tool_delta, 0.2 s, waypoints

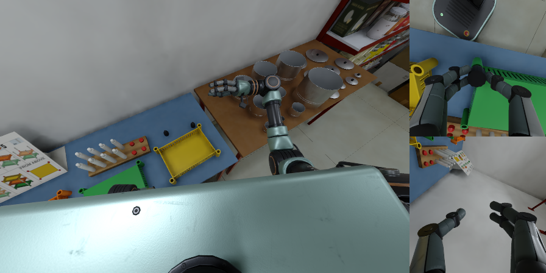R 32 412 414, -99 0 -11, 4 -90 -42, 44, tips 0 -31 145, 12 30 147, -12 30 147. L -276 735 32, 0 100 0, -78 0 -63, 24, tips 0 21 145, 12 -20 146, -12 -20 146. Base. Camera 828, 0 89 45, 100 0 0

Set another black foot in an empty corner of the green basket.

R500500500500500500501t500500500i500500500m500500500 L500500501500500522486t500500500m500500500 B500500500
